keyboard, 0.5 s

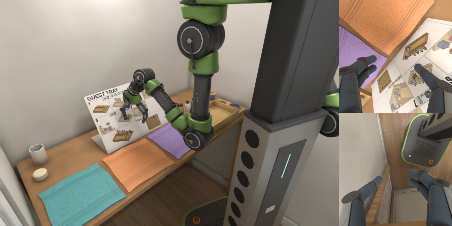R 546 690 965, 0 100 0, -74 0 -67, 55, tips 0 -37 146, 12 36 147, -12 36 147. L -182 529 875, 1 100 1, -97 0 24, 82, tips 0 50 145, 12 -48 146, -12 -49 146. Base. Camera 677, -1 50 87, 100 2 0

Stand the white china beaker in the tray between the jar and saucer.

L> a87 r2 s64 q13 x1
